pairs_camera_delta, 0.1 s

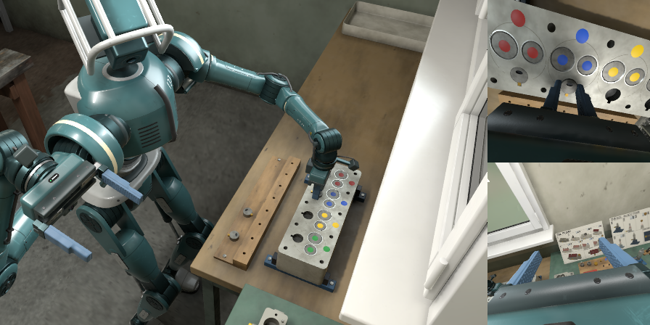R -203 93 679, 85 52 -10, -47 64 -61, 110. L 226 88 1357, -1 70 71, -41 64 -65, 29. Base. Camera 1142, 2 -70 -71

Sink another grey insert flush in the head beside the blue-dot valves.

R: position x=+0 y=+0 z=+0 | L: position x=+0 y=+0 z=+0 rotation rx=-0.5 ry=+0.0 rz=+0.0 grip=+10 | base forward=+0 left=+0 turn_left=+0.0
